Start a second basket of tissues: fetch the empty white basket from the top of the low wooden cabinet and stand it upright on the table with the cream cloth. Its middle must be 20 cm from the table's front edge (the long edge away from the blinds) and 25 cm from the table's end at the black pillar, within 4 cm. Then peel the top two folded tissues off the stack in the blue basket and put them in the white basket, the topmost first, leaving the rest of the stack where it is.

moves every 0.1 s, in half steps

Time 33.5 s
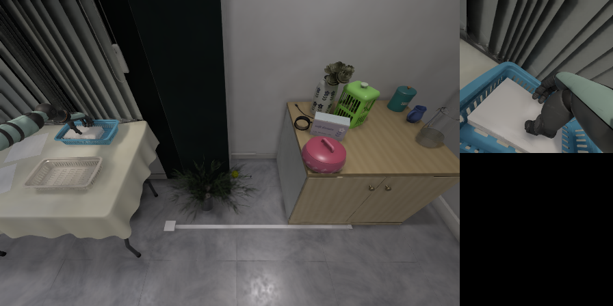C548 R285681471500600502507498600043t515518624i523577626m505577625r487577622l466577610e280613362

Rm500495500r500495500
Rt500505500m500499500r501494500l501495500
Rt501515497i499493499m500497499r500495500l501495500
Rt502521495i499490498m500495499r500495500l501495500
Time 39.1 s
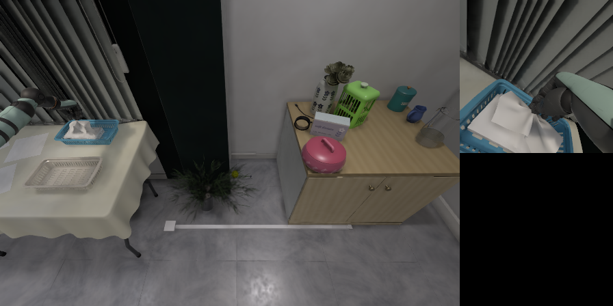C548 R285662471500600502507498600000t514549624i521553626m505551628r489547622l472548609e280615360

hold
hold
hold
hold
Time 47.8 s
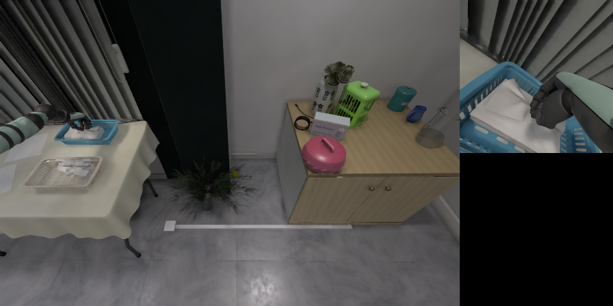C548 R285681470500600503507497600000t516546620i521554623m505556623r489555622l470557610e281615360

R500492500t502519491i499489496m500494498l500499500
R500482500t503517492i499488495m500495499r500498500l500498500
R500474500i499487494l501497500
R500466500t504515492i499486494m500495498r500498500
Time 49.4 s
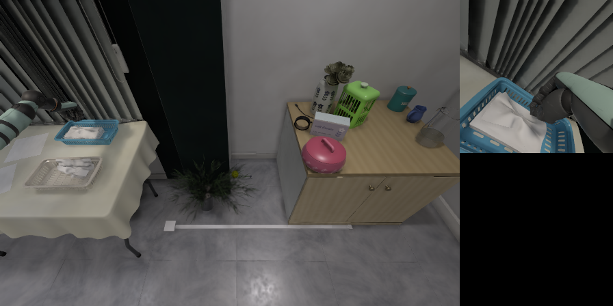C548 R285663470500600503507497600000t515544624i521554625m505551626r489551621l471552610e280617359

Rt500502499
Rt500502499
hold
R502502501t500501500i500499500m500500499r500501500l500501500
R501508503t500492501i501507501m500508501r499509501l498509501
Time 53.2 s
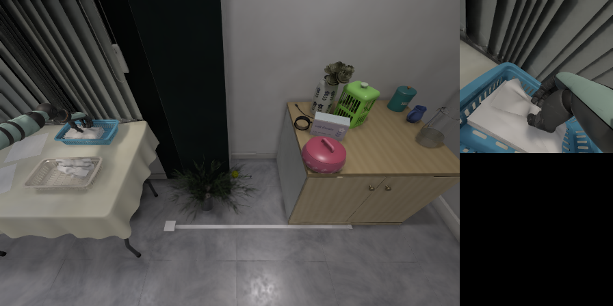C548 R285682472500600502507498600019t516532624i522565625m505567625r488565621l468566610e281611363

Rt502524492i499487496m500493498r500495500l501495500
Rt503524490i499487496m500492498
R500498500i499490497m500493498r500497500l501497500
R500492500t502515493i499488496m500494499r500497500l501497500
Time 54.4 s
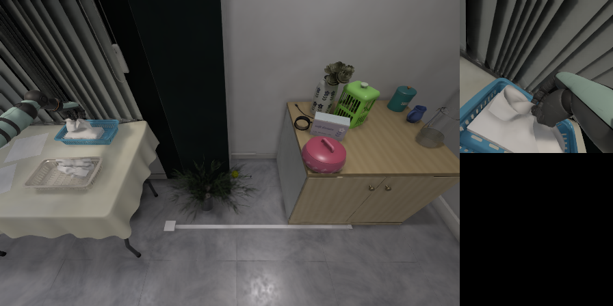C548 R285664472500600502507498600000t515547620i522559625m505558625r489555621l470556609e281614361

R500490500t503519490m500493497r500499500
Ri499482493m500492497r500499500l500499500
Rt503520490l500499500
Rr500499500
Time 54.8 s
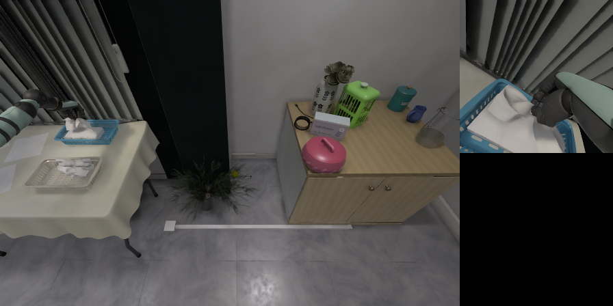C548 R285664472500600502507498600000t515547620i522559625m505557625r489554621l470555610e281614361

Rr500499500l500499500
hold
Rt503521489m500492496r500499500
hold
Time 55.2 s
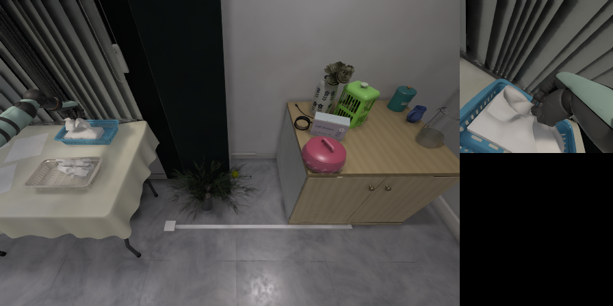C548 R285664472500600502507498600000t515547621i522559626m505557625r489553621l471554609e281614361

hold
hold
hold
hold
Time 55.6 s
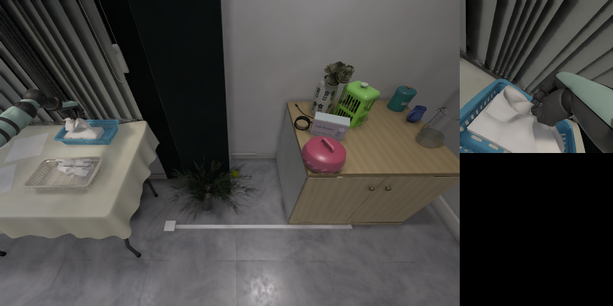C548 R285664472500600502507498600000t515547621i522559626m505557625r489552621l471554609e281614361

R505492477503500499500
R510484452506502499500
R515486426508502498500i498481492
R516484417511502498500
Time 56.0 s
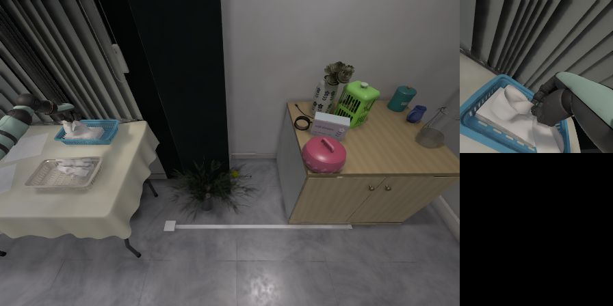C548 R287661460501600508508492599000t515547621i522559626m505557625r489552621l471554609e281624351

R521490403513502499500
R525496394513500499500
R524502391513500499500
R523502393512500501500
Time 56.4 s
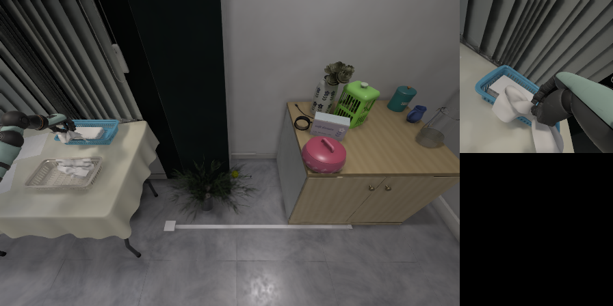C548 R292660438502598518509482598000t515547621i522559626m505557625r489552621l471554609e282639327

R524504391512500501500
R524506391513500499500
R522506390513500499500
R522510395510500499500
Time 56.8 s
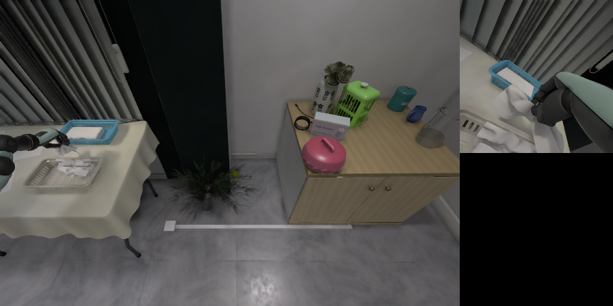C548 R297660415503596528509472596000t515547621i522560626m505557625r489552621l471554609e280646303

R522530405
R519552421499500502500
R512570453492500502500
R507582483484500502500
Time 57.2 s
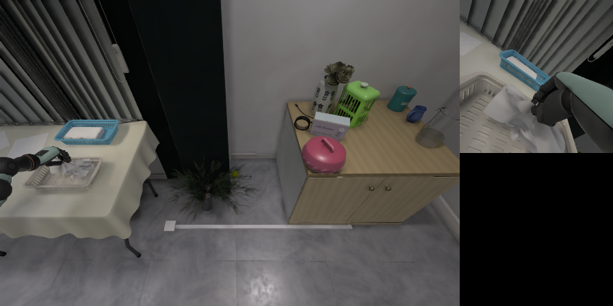C548 R300673400502597525509475596000t515547621i522559626m505557625r489552621l471554609e274647287

R503574502484500502500
R501558506487500501500
R501540506491500499500
R501526503494500498500t503520490i498481493
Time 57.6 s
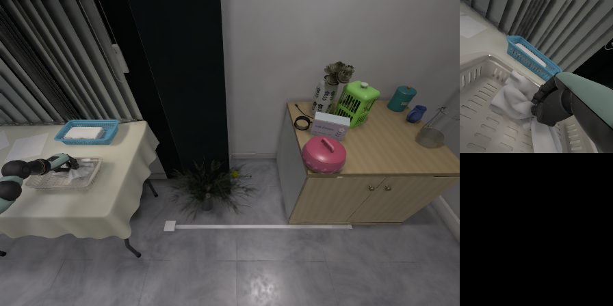C548 R301684401502599517509483598000t515547621i522559626m505557625r489552621l471554609e275647289

R500512500t502511495i499488495m500497498r500504501l499504500
R500504500t500492501i500500498m500505499r499508500l498507500
Rt500479503i501509499m500511500r499513500l497515500
Rt500476504i501511500m500512501r499509499
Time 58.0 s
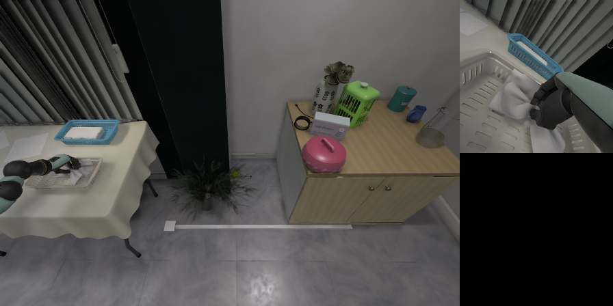C548 R301685401502599516509484598014t515535623i522563624m505565625r488562621l468565610e275647289

Rm500508501r499509500l498509500
Rt500493501i500503501r499506500
Rt500499500
Rm500499500
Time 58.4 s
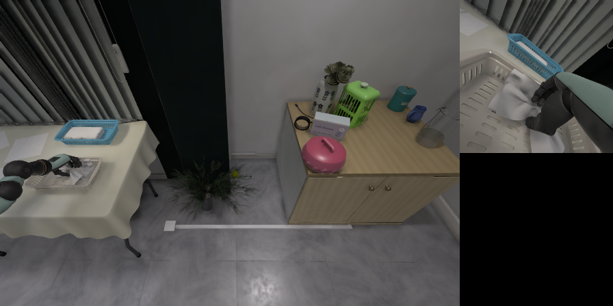C548 R301685401502599516509484598031t515524624i522569626m505570625r487569621l467570610e275647289

hold
hold
hold
hold
R500482500504500501500t500497500i500503500m500504500r500503500l499503500
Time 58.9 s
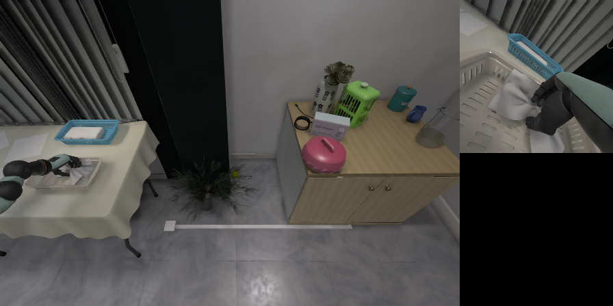C548 R301685401502599516509484598030t515524624i522569626m505569625r487570621l467570610e275647289

R499462497507500500500t500499500i500502500m500502500r500502500l500501500
R499444497512500501500t500496500i500505500m500505500r500504500l499504500
R498430499514500500500t500493500i501507500m500507500r499507500l499506500
R499422504517500499500t500490500i501509500m500510500r499509500l498509500
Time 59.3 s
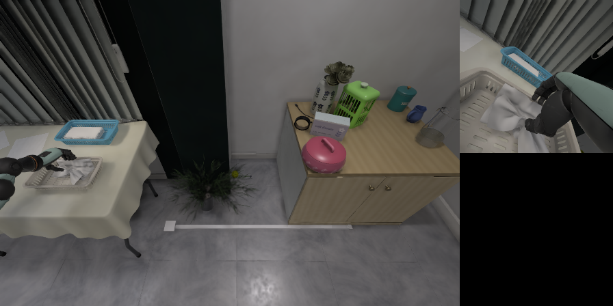C548 R300671401502597526509474596043t515518624i523576626m505576625r487576621l466576610e275647288

R499422512517500499500t500489500i501510500m500510500r499511500l498508500
R499426523514500500500t500489500i501511500m500511500r499511500l498508500
R500434533513500499500t500491500m500508500r499508500
R502448533510500499500
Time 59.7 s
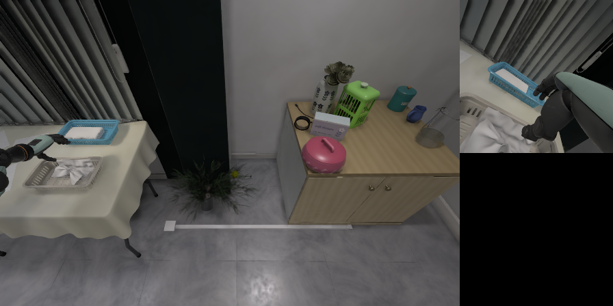C548 R301656407503593536509464593067t515506624i524588626m505588625r486588621l464586610e277647292

R501462524507500500500l500501500
R500480514i500501500l500501500
R499494504l500502500
Rl499502499
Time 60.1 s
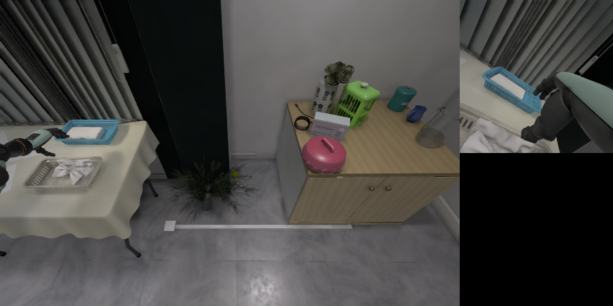C548 R301652409503592538509462592070t515504624i524589626m505589625r485589621l463588609e278647295

hold
hold
hold
hold
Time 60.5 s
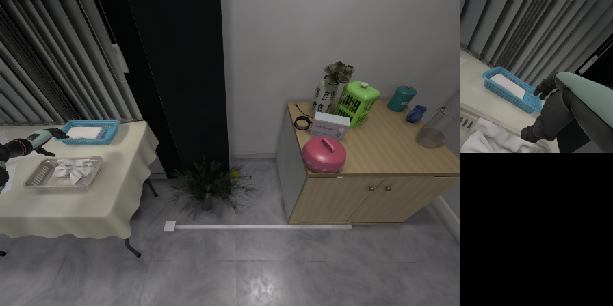C548 R301652409503592538509462592070t515504624i524589626m505589625r485589621l464585610e278647295

hold
hold
hold
hold
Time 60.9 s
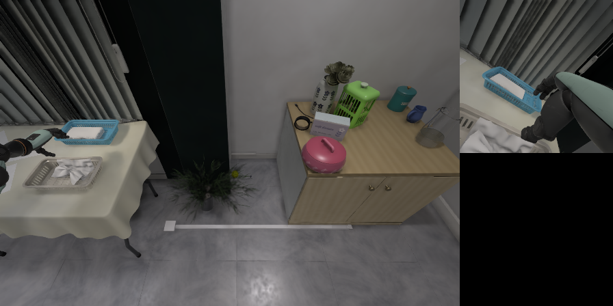C548 R301652409503592538509462592070t515504624i524589626m505589625r485589621l464585610e278647295

done
